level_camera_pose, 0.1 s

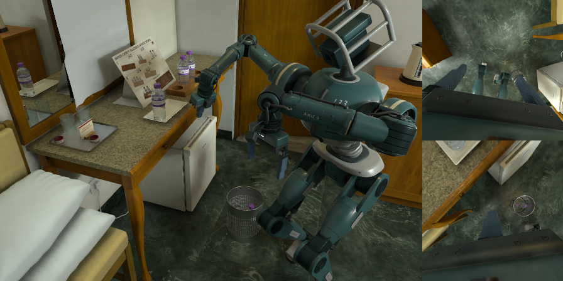R -56 722 1396, -21 94 25, 78 0 63, 0. L 156 587 818, 0 100 0, -59 0 81, 110. Base. Camera 1580, 0 53 85, 100 0 0
R486681599479594525578500563000 L539647455500600500441500581110 B500500500

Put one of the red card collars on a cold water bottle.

B561500487
